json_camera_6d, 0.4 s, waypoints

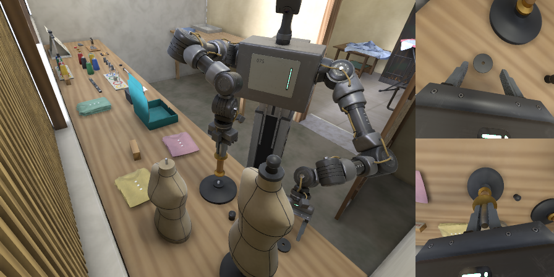R 54 55 936, -3 81 59, 72 42 -55, 16. L 283 333 837, -32 95 7, -85 -32 41, 72. Camera 1582, 2 -81 -58
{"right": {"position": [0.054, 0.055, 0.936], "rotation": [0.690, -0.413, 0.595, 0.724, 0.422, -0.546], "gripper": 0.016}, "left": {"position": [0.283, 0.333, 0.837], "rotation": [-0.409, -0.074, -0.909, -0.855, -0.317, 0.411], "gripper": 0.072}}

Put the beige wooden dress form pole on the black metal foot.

{"right": {"position": [0.052, 0.085, 0.954], "rotation": [0.690, -0.412, 0.595, 0.723, 0.422, -0.546], "gripper": 0.000}, "left": {"position": [0.283, 0.333, 0.837], "rotation": [-0.409, -0.074, -0.909, -0.855, -0.317, 0.411], "gripper": 0.072}}
